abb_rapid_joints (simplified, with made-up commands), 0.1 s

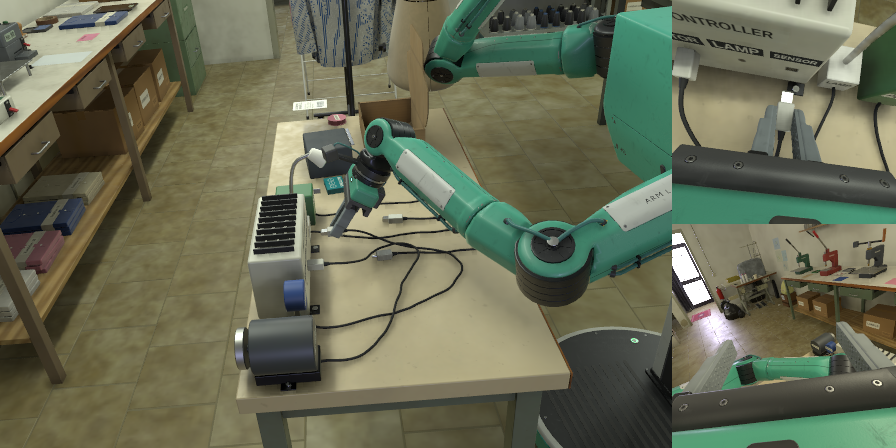R joints 76 38 -24 137 -110 69 42, 440 -79 467, 58 81 -7, 81 -59 -6, 110. L joints 72 11 -69 82 -138 86 57, 735 -18 57, 53 -4 -85, -8 -100 0, 17. Torso joints 553. Camera 794 975 683, -5 -85 -53, -99 11 -8
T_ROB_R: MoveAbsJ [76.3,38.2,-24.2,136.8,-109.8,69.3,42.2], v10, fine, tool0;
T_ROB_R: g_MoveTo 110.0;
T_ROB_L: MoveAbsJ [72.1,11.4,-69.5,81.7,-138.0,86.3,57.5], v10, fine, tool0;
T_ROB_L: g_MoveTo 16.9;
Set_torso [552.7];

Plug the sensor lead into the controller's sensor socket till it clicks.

T_ROB_L: MoveAbsJ [72.5,10.8,-69.4,79.9,-137.9,85.6,56.6], v80, fine, tool0;
T_ROB_L: g_MoveTo 0.0;
